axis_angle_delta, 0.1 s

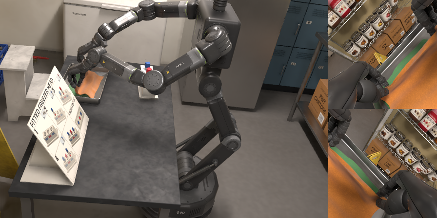R 626 -78 68, 1 0 -100, 98 19 1, 0, tips 14 37 125, 22 51 126, 4 53 126, -13 47 121, -28 49 109. L 636 121 66, 1 0 -100, -95 30 0, 0, tips 15 -41 125, 22 -57 127, 3 -54 126, -13 -47 122, -28 -49 109. Base. Camera 398 1724 1033, -11 -83 -55, -99 4 14

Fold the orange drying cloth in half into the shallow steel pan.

right position: -2.5 0.1 2.6; rotation: -0.05 0.99 0.14 0.4; thumb: 0.2 1.0 -0.3; index: -0.1 -0.8 -0.3; middle: 0.0 -0.4 -0.2; ring: 0.0 0.0 0.0; little: 0.0 0.0 0.0
left position: -2.6 0.2 2.6; rotation: -0.27 0.96 0.07 0.6; thumb: 0.0 -0.8 -0.3; index: -0.1 0.8 -0.2; middle: 0.0 0.4 -0.2; ring: 0.0 0.0 0.0; little: 0.0 0.0 0.0
base: 0.0 0.0 0.0
